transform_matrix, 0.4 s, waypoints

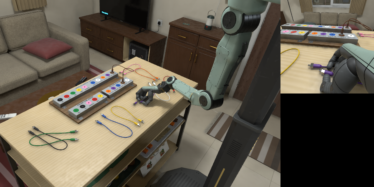R 529 -7 -1, 8 55 -83, 99 -11 3, 7, tips 22 37 128, 24 75 131, 8 52 90, -13 48 80. Base. Camera -179 964 931, 49 -65 -58, -76 -64 9
matrix: 0.075 0.994 0.081 0.529 0.828 -0.108 0.551 -0.007 0.556 0.026 -0.831 -0.001; gripper: 0.007; thumb: 0.022 0.037 0.128; index: 0.024 0.075 0.131; middle: 0.008 0.052 0.090; ring: -0.013 0.048 0.080
base: 0.000 0.000 0.000

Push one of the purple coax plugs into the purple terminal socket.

matrix: 0.075 0.994 0.082 0.528 0.828 -0.108 0.550 -0.006 0.555 0.026 -0.831 -0.008; gripper: 0.003; thumb: 0.022 0.042 0.129; index: 0.024 0.070 0.130; ring: -0.013 0.049 0.080
